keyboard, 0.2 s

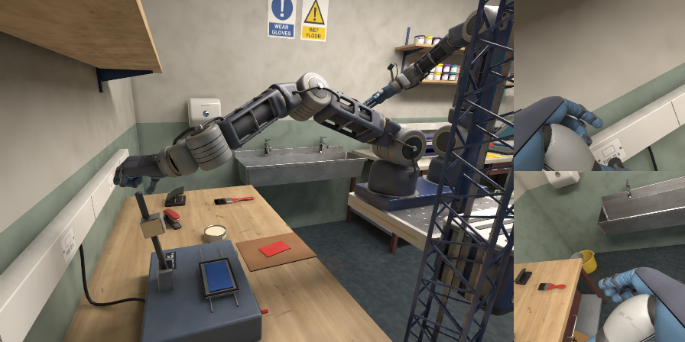R 507 25 1210, -80 47 -38, -16 44 88, 81, tips 13 -10 103, 18 89 104, 3 90 105, -11 90 102. L -278 199 551, -49 79 37, 87 40 28, 38, tips 12 -5 105, 13 -74 106, 5 -36 62, -8 -34 56. Camera 565, 0 28 96, 100 -1 0

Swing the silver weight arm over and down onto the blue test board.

L> d2 f11 x7 thumb 0 -5 0 index 0 5 0
